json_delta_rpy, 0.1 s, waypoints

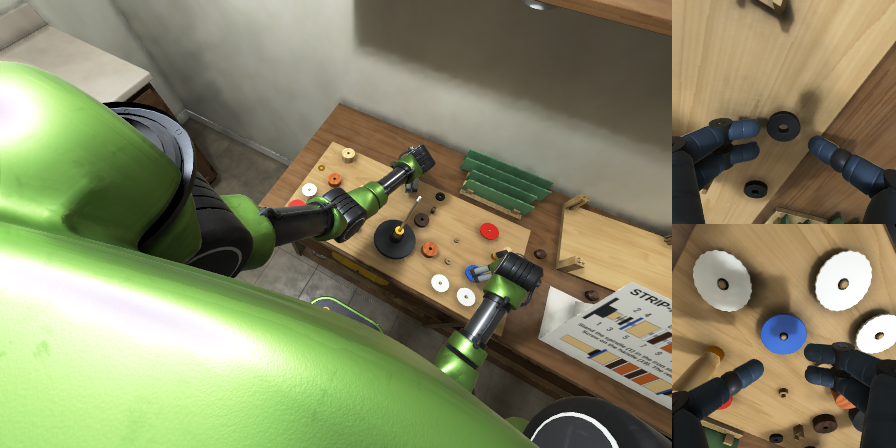R 484 -290 75, 10 12 -99, -77 64 0, 36, tips 0 -27 130, 12 26 131, -12 26 131. L 708 44 35, 5 -13 -99, 94 34 0, 42, tips 0 30 130, 12 -29 131, -12 -29 130. Base. Camera 86 29 872, 35 20 -91, 50 -87 0

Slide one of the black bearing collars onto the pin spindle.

{"right": {"position": {"x": -0.5, "y": 0.6, "z": -0.3}, "thumb": {"thumb_x": 0.0, "thumb_y": -0.5, "thumb_z": -0.4}, "index": {"index_x": 0.0, "index_y": 0.1, "index_z": -0.1}, "middle": {"middle_x": 0.0, "middle_y": 0.1, "middle_z": -0.1}}, "left": {"position": {"x": -0.3, "y": -0.3, "z": -5.9}, "thumb": {"thumb_x": 0.0, "thumb_y": 0.1, "thumb_z": -0.3}, "index": {"index_x": 0.0, "index_y": 0.2, "index_z": -0.3}, "middle": {"middle_x": 0.0, "middle_y": 0.3, "middle_z": -0.1}}, "base": {"forward": 0.1, "left": -0.3, "turn_left": 0.0}}
